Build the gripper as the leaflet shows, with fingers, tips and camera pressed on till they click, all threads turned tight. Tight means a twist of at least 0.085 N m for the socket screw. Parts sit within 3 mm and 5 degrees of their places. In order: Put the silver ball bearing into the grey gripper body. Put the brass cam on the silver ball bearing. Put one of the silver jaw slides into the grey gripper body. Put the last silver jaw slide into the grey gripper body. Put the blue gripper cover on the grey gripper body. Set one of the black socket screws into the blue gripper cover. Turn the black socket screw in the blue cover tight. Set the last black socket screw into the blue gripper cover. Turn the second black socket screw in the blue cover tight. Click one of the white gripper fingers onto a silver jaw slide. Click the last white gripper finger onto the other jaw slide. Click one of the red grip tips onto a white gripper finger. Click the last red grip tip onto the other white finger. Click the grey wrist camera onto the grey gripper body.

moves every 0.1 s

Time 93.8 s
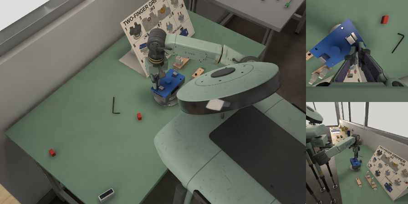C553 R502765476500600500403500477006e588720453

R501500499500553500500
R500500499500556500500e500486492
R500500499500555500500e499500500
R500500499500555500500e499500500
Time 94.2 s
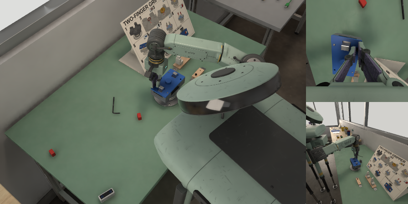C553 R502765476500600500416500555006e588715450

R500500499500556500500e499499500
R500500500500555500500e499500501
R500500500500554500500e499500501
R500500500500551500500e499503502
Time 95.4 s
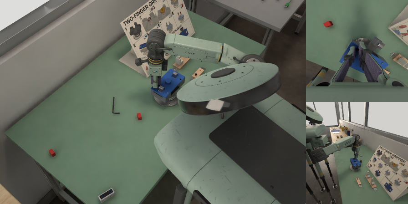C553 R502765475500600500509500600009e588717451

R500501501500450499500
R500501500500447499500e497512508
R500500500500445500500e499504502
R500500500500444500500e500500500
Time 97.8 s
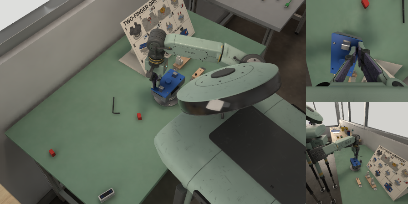C553 R502765476500600500411500545004e588715450

R500500500500530500500
R500500500500529500500e500498499
R500500500500529500500e500503502
R500500500500529500500e499501501
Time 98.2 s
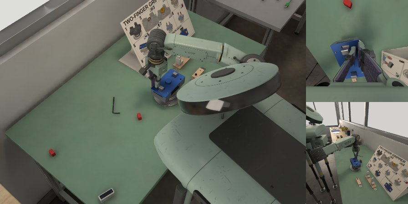C553 R502765475500600500439500579004e588715450

R500500500500529500500e499504503
R500500500500529500500
R500500500500529500500e498495498
R500500500500529500500e499504502
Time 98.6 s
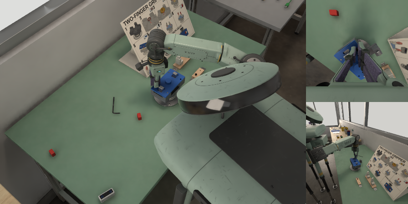C553 R502765475500600500479500598004e588714450

R500500500500530500500
R500500500500529500500e499495498
R500500500500529500500e499503503
R500500500500529500500
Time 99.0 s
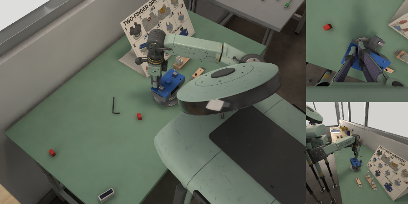C553 R502765475500600500524500597004e588715451

R500500500500527500500e499494497
R500500500500517500500
hold
hold
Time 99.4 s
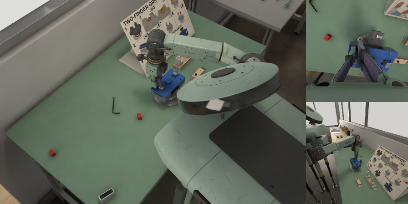C553 R502765475500600500548500588004e588713450

R501500500500488500510
R501500501500474500507
R501500501500460500500
R500500500500451499500
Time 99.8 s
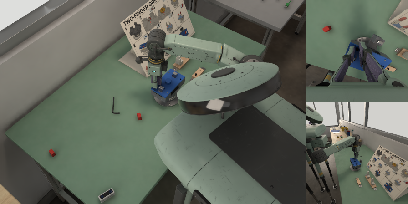C553 R502765476500600500514500599013e588719452

R500500500500446499500e498514508
R500500500500445500500e500507503
R501500500500445500500e500500500
R500500500500445500500e500500500
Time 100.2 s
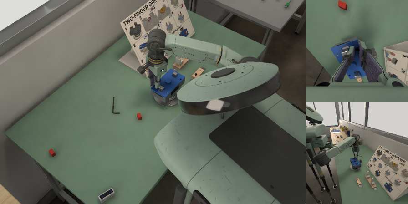C553 R502765476500600500446500584013e588723455

R500500500500444500500e499499500
R501500501500447500500e500498499
R501500501500456500500e501497498
R501500500500468500500
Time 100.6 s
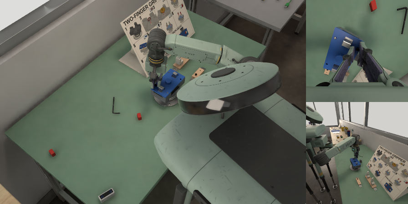C553 R502765476500600500401500512013e588723454

R500500500500483500500
R500501500500494500487
hold
hold
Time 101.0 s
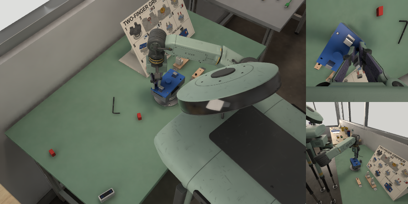C553 R502765476500600500400500496011e588724455

R500500500500502500500
R501500500500505499500
R501500500500514499500
R500500500500525500500
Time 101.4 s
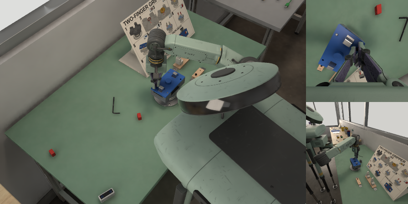C553 R502765476500600500400500507005e588723454

R500500500500530500500e502483491
R500500500500530500500
R500500500500530500500
R500500500500531500500
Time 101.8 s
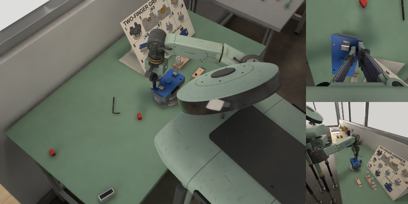C553 R502765476500600500413500550004e588716451

R500500500500530499500e499498500
R500500500500530499500
R500500500500530500500e500495497
R500500500500530500500e500502501
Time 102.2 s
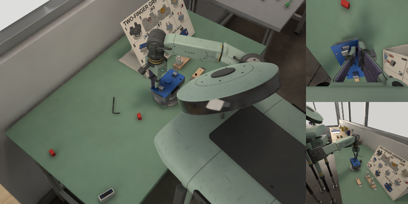C553 R502765475500600500444500583004e588714450

R500500500500531500500e500502501
R500500500500529500500e500501501
R500500500500500500500e500500500
hold
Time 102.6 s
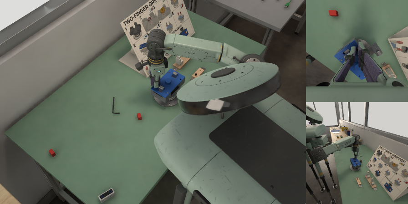C553 R502765475500600500470500595004e588715450

hold
hold
hold
R500500500500501500500
R500500500500506500500
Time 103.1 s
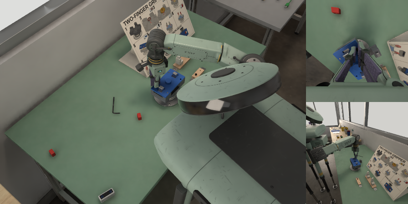C553 R502765475500600500466500594004e588714450

R500500500500511500500e500502501
R500500500500514500500e500509505
R500500500500514500500
R500500500500509500500
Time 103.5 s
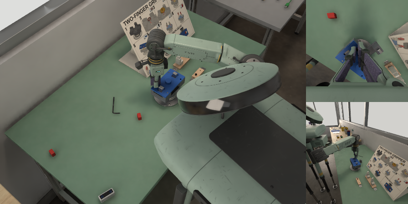C553 R502765475500600500485500599004e588716451

hold
hold
R500500500500501500510
R500500500500501500507
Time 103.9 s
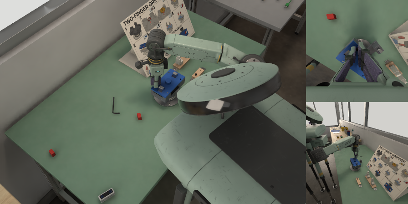C553 R502765475500600500487500599007e588715451

hold
hold
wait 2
R500498500
R500491500500499500500
